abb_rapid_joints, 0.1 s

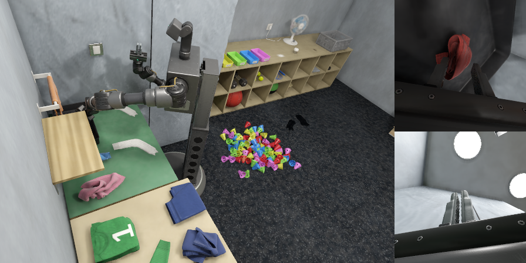R joints 5 9 -4 132 -12 49 -97, 343 -196 1292, -11 29 95, -99 -10 -8, 6. L joints 80 6 -127 65 -21 -21 -141, 711 53 821, 60 -23 -76, 72 -27 64, 43. Torso joints 785. Base. Camera 61 1330 2058, -9 -72 -69, -99 -1 15
T_ROB_R: MoveAbsJ [4.8,9.1,-3.8,131.8,-12.1,48.7,-97.4], vmax, fine, tool0;
T_ROB_R: g_MoveTo 6.0;
T_ROB_L: MoveAbsJ [80.3,6.0,-127.0,64.5,-21.2,-20.8,-140.7], vmax, fine, tool0;
T_ROB_L: g_MoveTo 43.1;
Set_torso [784.5];
Set_base [0.0,0.0,0.0];

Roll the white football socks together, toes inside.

T_ROB_R: g_MoveTo 8.0;
T_ROB_L: MoveAbsJ [82.4,8.0,-126.4,70.7,-22.7,-23.7,-139.2], vmax, fine, tool0;
